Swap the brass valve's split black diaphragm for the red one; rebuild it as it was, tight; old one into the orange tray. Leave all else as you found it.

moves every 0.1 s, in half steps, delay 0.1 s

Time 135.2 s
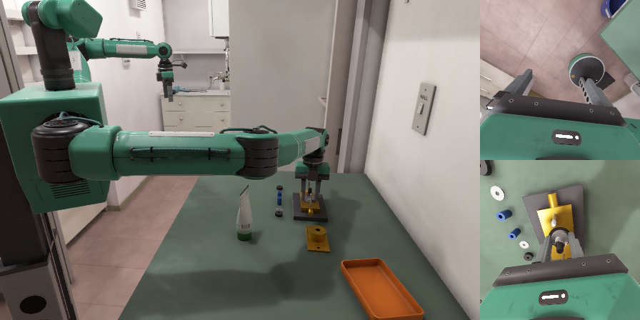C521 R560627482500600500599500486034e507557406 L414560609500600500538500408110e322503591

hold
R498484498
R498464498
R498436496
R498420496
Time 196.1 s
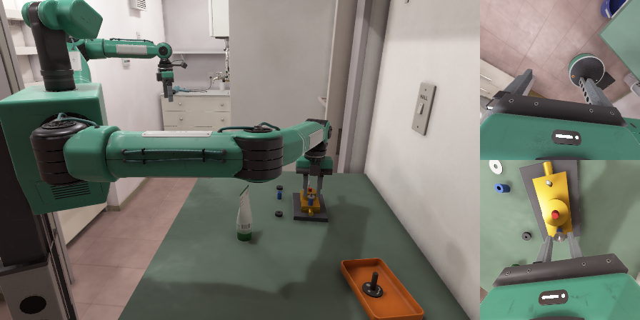C521 R558615470500600499599500486031e508551392 L414560609500600500538500408110e322504591

R498456498502500500494
R494472501
R489490509
R479498526
R467500543
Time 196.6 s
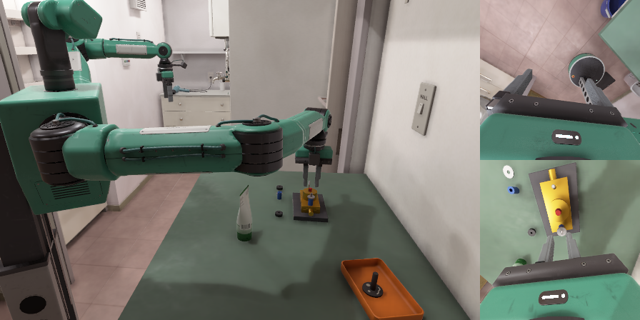C521 R556609473500600500599500486025e508548393 L414560609500600500538500408110e322504591

R454500557
R444500569
R442512574
R444530573
R451554561
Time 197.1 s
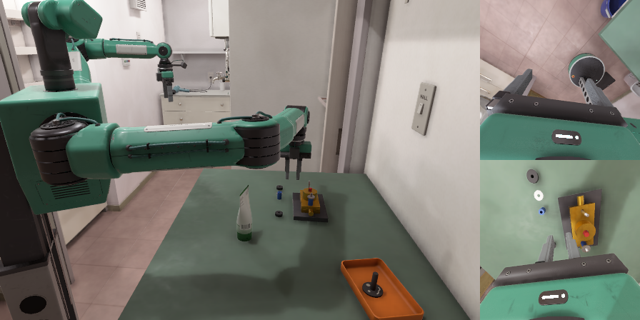C521 R542613493500600500599500486025e507550406 L414560609500600500538500408110e322504591

R463570546
R477560528500500500500
R485540512
R492516503
hold
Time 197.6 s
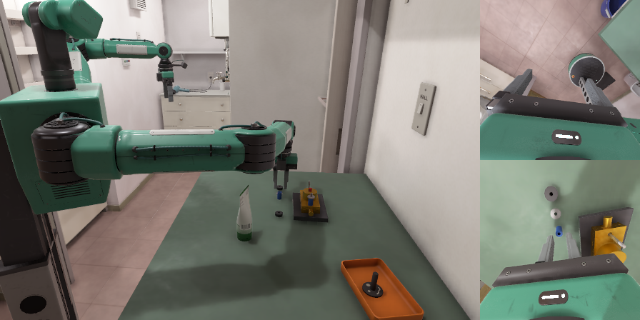C521 R536626501500600499599500486025e506557413 L414560609500600500538500408110e322503591

R498498498
hold
hold
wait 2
R500510498
R500524498
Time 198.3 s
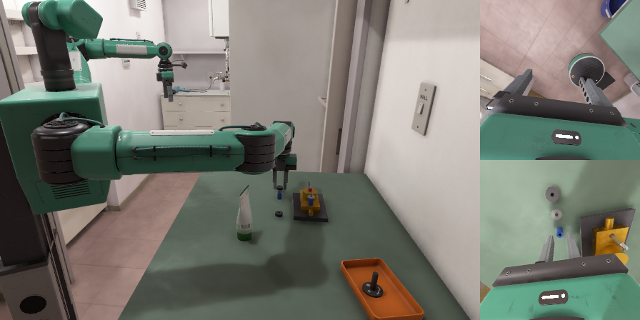C521 R536626501500600500599500486025e506557413 L414560609500600500538500408110e322504591

R498532498
R498530498
R498520498
R500508496
hold
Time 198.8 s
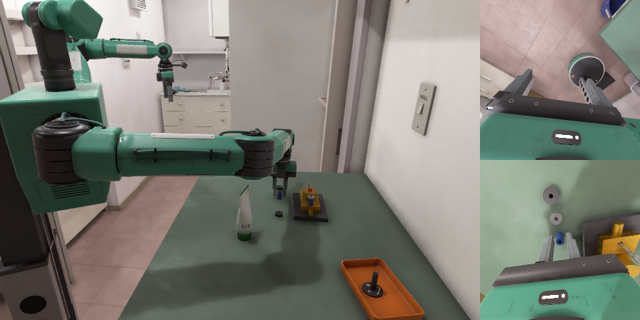C521 R536634501500600499599500486025e506561414 L414560609500600500538500408110e322504591

hold
R498498498500500500485
hold
hold
hold
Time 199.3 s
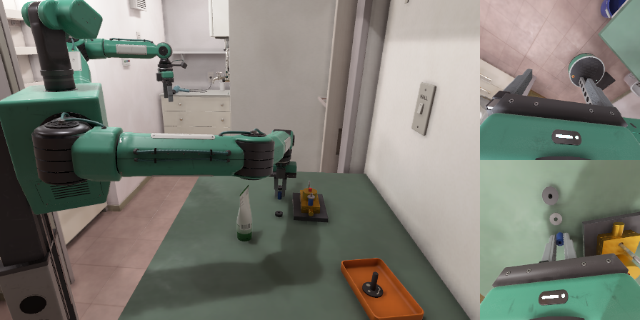C521 R536634501500600499599500486015e506561414 L414560609500600500538500408110e322504591

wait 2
R498484496
R498466496
R504440496
R511418493
R523404490
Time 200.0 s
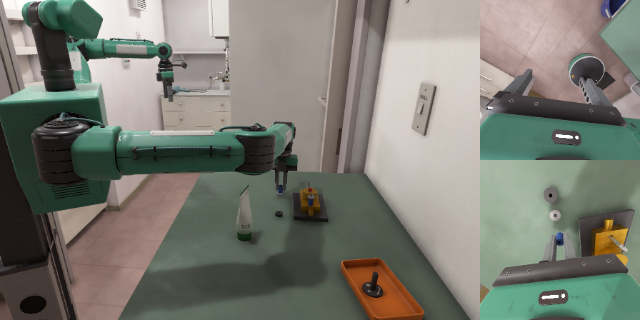C521 R537622500500600499599500486015e506555413 L414560609500600500538500408110e322504591

R536404486
R546424483
R554452482
R558478482
R558492482
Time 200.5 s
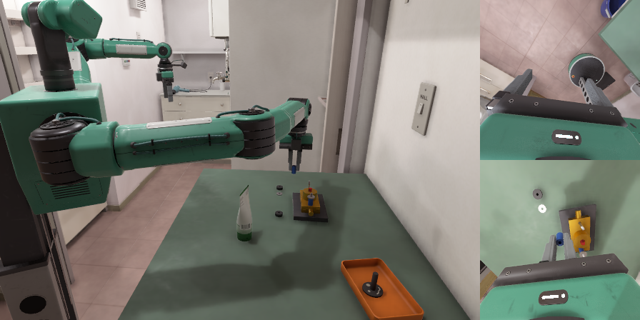C521 R549605497500600499599500486015e506548414 L414560609500600500538500408110e322504591

R550498481
R540498484
R528498487
R515498492
R507498495
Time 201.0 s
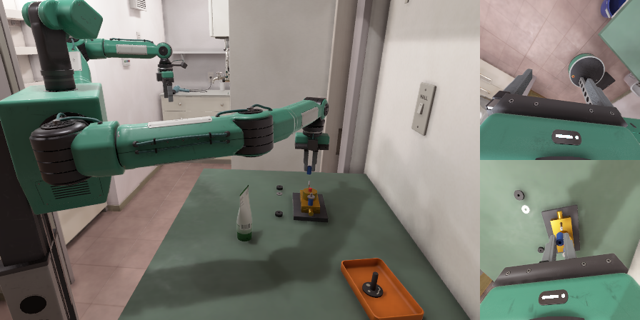C521 R561605494500600499599500486015e505548418 L414560609500600500538500408110e322504591

hold
hold
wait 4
R496508498
R496520498
R498528498
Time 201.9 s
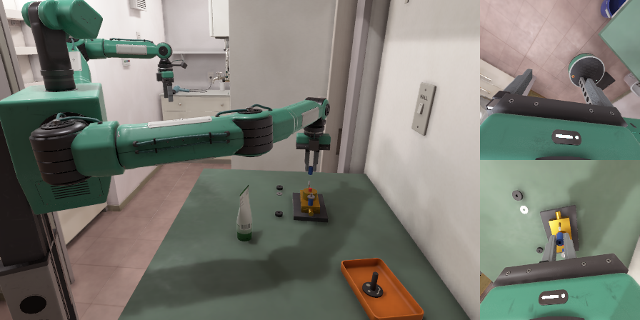C521 R561606494500600499599500486015e505548419 L414560609500600500538500408110e322504591

R498530498
R498524498
R498514496
R498506496
R498504496
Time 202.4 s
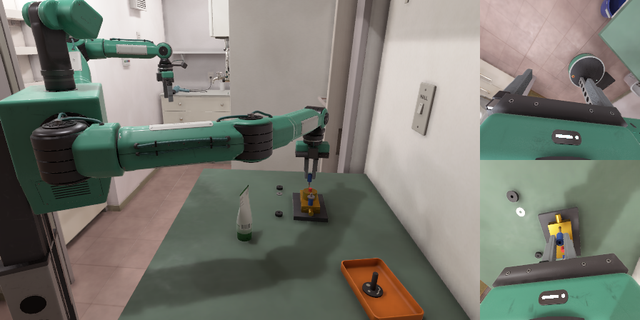C521 R561613494500600499599500486015e505552419 L414560609500600500538500408110e322504591

hold
hold
hold
R496506498
R496514498
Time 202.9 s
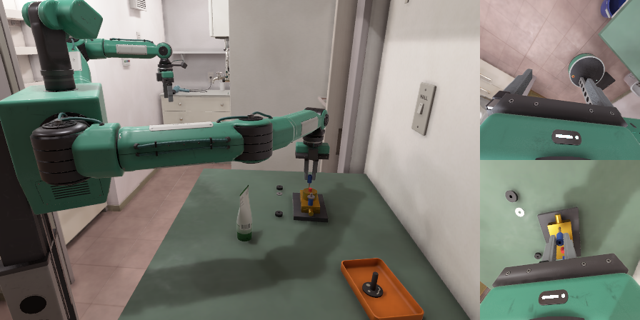C521 R561614494500600499599500486015e505552419 L414560609500600500538500408110e322504591

R498514496
R498506496
R498506496
hold
hold
R503504494
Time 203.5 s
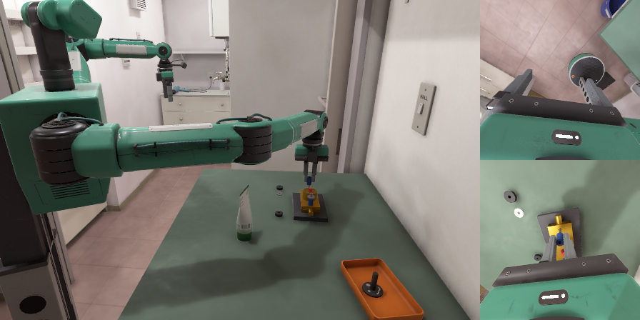C521 R561616494500600499599500486015e505554419 L413560609500600500538500408110e322503591

R505502492
R503500492
hold
hold
R498496496
